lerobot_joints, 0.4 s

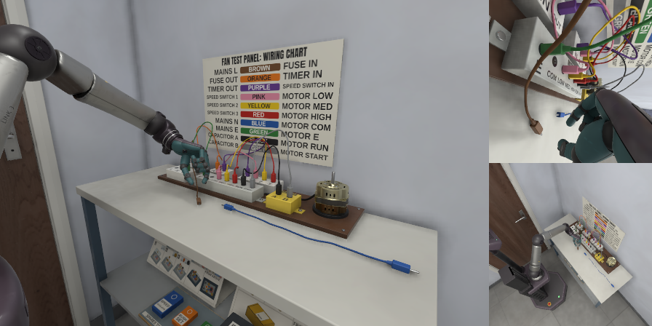R joints -26 38 -13 80 -49 76 55, 572 -14 69, -41 -56 -72, 80 -59 0, 11, tips 15 28 124, 15 66 125, 6 43 74, -10 40 66, -22 39 60. Torso joints 536. Base. Camera 106 -543 302, 77 59 -25, 60 -80 0
{"j1.pos": -26.2, "j2.pos": 37.8, "j3.pos": -13.0, "j4.pos": 80.0, "j5.pos": -48.6, "j6.pos": 75.7, "j7.pos": 54.9, "grip.pos": 12, "thumb_x.pos": 15.0, "thumb_y.pos": 28.1, "thumb_z.pos": 124.1, "index_x.pos": 15.1, "index_y.pos": 65.7, "index_z.pos": 125.4, "middle_x.pos": 6.5, "middle_y.pos": 43.3, "middle_z.pos": 74.0, "ring_x.pos": -10.1, "ring_y.pos": 40.3, "ring_z.pos": 66.1, "little_x.pos": -21.6, "little_y.pos": 39.1, "little_z.pos": 59.6, "t1.pos": 535.8, "forward.pos": 0.0, "left.pos": 0.0, "turn_left.pos": 0.0}

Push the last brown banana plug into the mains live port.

{"j1.pos": -26.5, "j2.pos": 41.6, "j3.pos": -13.4, "j4.pos": 82.4, "j5.pos": -49.0, "j6.pos": 71.5, "j7.pos": 59.8, "grip.pos": 12, "thumb_x.pos": 14.9, "thumb_y.pos": 27.8, "thumb_z.pos": 124.4, "index_x.pos": 14.9, "index_y.pos": 65.4, "index_z.pos": 125.3, "middle_x.pos": 6.4, "middle_y.pos": 43.2, "middle_z.pos": 74.1, "ring_x.pos": -10.1, "ring_y.pos": 40.4, "ring_z.pos": 65.9, "little_x.pos": -21.1, "little_y.pos": 39.2, "little_z.pos": 59.1, "t1.pos": 535.9, "forward.pos": 0.0, "left.pos": 0.0, "turn_left.pos": 0.0}
